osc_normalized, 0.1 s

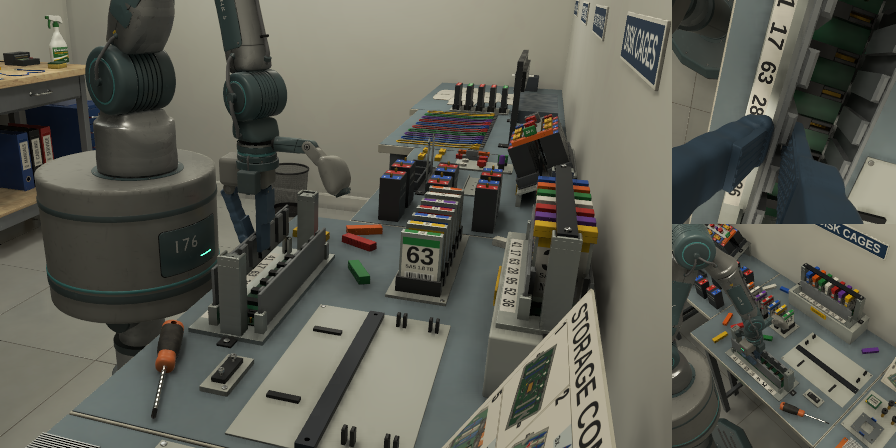R 362 -35 937, -1 2 -100, 96 27 0, 10. Base. Camera 1017 -831 1343, -50 79 -34, 84 54 2

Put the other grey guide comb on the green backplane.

[0.003, -0.005, -0.008, 0.000, 0.000, 0.000, 0.99, 0.000, 0.000, 0.000]
